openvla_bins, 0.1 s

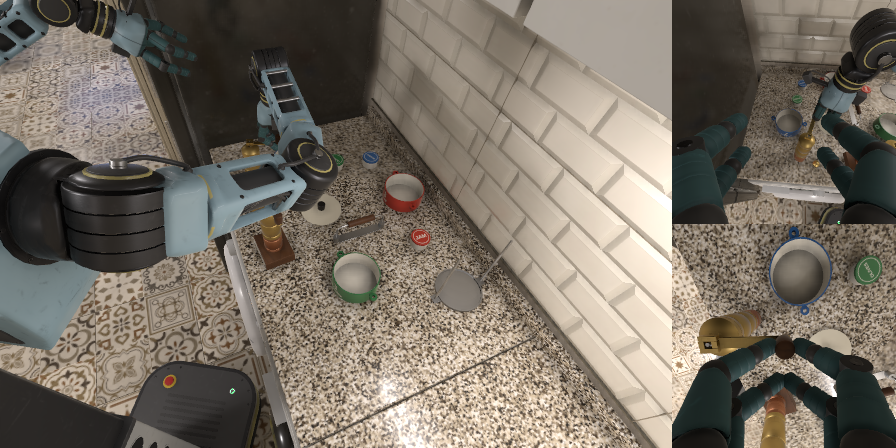R -151 -214 918, -7 52 85, 99 -4 10, 12, tips 19 -13 130, 19 15 130, -19 5 127, -19 -6 127. L -334 -369 765, 69 8 72, 46 72 -52, 67, tips 19 42 131, 19 -42 131, -19 -42 131, -19 42 131. Base. Camera 813, 5 -61 -79

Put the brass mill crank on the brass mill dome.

128 127 129 128 126 125 0 128 128 128 128 128 128 128 128 128 128 128 128 128 128 128 128 128 128 155 128 128 128 128 128 128 128 128 128 128 128 128 128 128 128
